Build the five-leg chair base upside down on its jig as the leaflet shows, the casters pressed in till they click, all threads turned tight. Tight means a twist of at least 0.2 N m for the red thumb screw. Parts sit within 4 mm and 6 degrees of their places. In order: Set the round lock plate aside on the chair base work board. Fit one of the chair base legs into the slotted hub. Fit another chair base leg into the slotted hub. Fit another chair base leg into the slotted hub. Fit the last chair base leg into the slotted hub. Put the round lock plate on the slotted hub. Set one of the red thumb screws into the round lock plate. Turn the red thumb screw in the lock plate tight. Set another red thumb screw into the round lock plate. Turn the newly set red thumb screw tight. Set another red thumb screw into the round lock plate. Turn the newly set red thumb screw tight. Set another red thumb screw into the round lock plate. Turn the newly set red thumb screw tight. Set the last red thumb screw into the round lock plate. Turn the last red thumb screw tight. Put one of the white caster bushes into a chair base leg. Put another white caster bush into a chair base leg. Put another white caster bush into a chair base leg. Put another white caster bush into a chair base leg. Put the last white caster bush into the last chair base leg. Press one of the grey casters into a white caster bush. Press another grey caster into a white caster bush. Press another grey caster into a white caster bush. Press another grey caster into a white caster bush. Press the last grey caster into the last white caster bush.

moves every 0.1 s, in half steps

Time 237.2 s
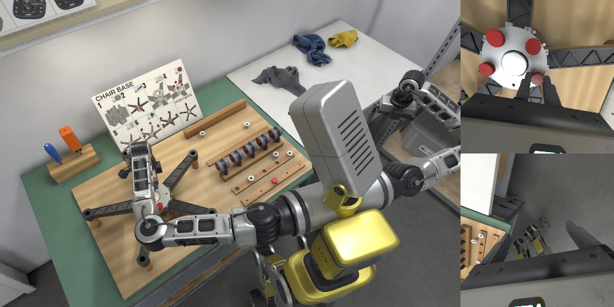C554 R645720435500600500595500470110e696692391 L426755395500600500472500596024e446700325

hold
L500500500500516500500
L500500500500546500500
L500500500500576500500
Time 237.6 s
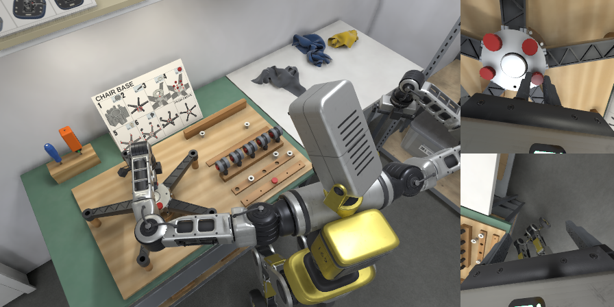C554 R645720435500600500595500470110e696692391 L426755395500600500487500599024e446700325

L500500502500600500500
L500500502500612500500e500496498
L500500502500616500500
L500500502500618500500
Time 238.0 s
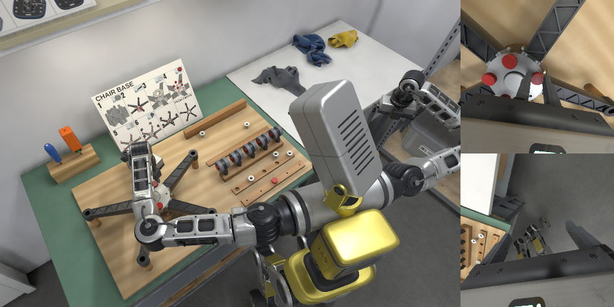C554 R645720435500600500595500470110e696692391 L426755394500600500563500578024e446700325

L500500502500618500500
L500500502500616500500
L500500502500616500500
L500500502500618500500
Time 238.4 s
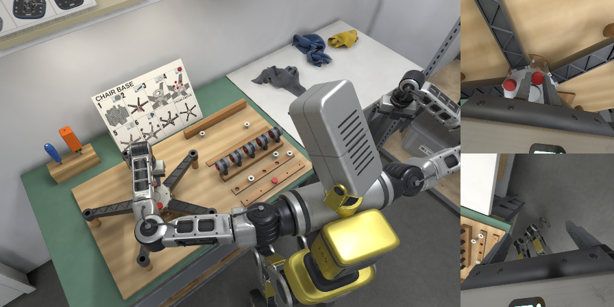C554 R645720435500600500595500470110e696692391 L426755394500600500600500500024e446700325

L500500502500618500500e498492500
L500500502500618500500
L500500502500618500500
L500500502500618500500
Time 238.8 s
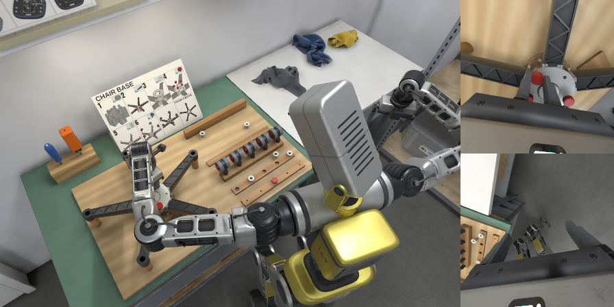C554 R645720435500600500595500470110e696692391 L426755394500600500562500421024e446699325

L500500502500616500500
L500500502500616500500
L500500500500618500500
L500502500500618500500
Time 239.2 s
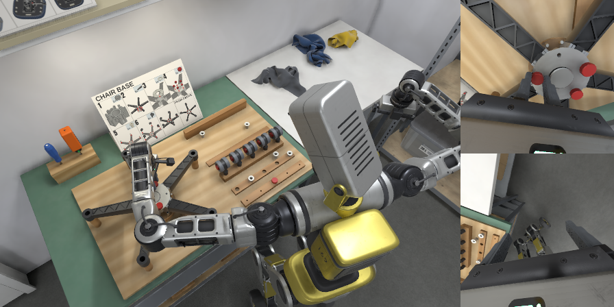C554 R645720435500600500595500470110e696692391 L426755395500600501477501403024e446700325

L500502500500618500500
L500502502500602500500
L500500502500572500500
L500500500500542500500
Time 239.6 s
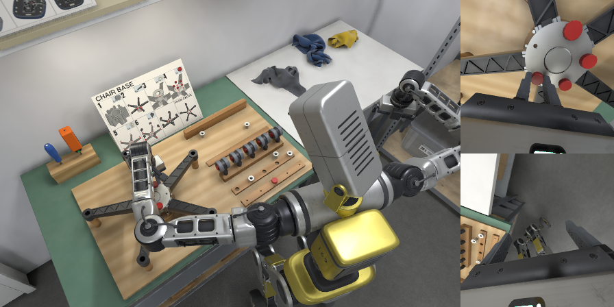C554 R645720435500600500595500470110e696692391 L426755395500600500418501443024e446700325

L500500500500518502500
hold
hold
L500500500500500500510
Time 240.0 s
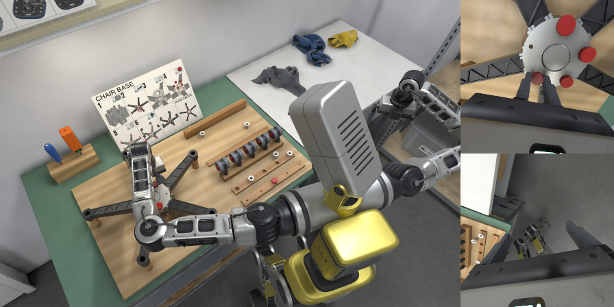C554 R645720435500600500595500470110e696692391 L426755395500600500413500450024e446700325

L500500500500500500508
hold
hold
L500500500500482500500
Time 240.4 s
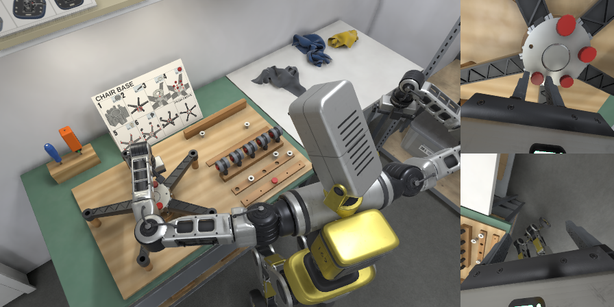C554 R645720435500600500595500470110e696692391 L426755395500600500413500450032e446700325

L500500500500454500500
L500500500500426500500e498492502
L500500500500402500500
L500500500500388500500
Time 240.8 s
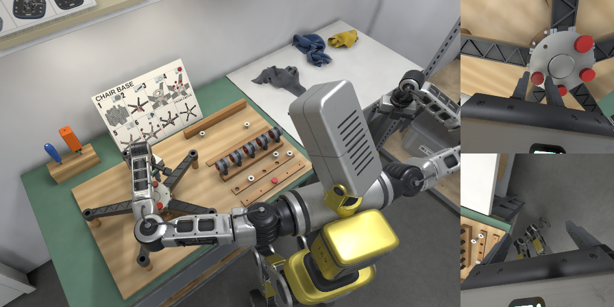C554 R645720435500600500595500470110e696692391 L426755395500600501450501413032e446699325

L500502500498384500500
L500500500498382500500
L500500500500382500500
L500500500500382500500
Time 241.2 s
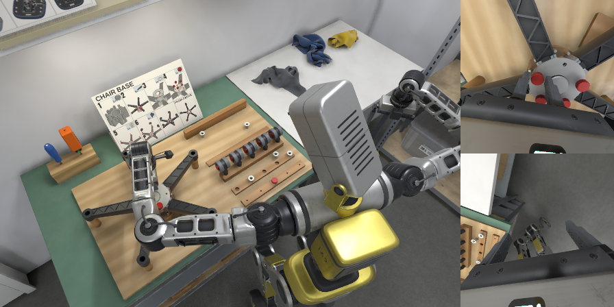C554 R645720435500600500595500470110e696692391 L426755395500600500537500407032e446700325

L500500500500382500500
L500500500500384500500
L500500500500384500500
L500500500500382500500
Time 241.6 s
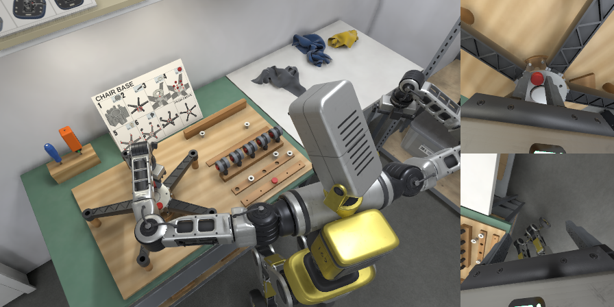C554 R645720435500600500595500470110e696692391 L426755395500600500596500470032e446700325

L500500500500382500500e500496498
L500500500500384500500
L500500500500384500500
L500502500500382500500
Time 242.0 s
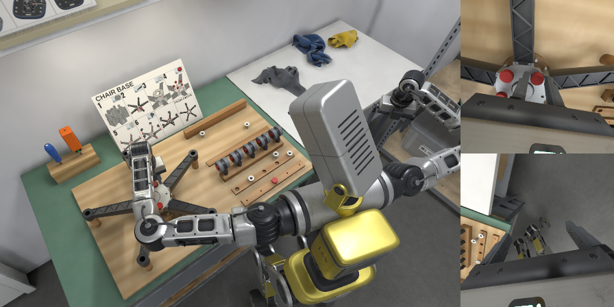C554 R645720435500600500595500470110e696692391 L426755395500600500589500546032e446700325

L500500500500382500500
L500500500500384500500
L500500500502384500500
L500500500500398500500e500496496
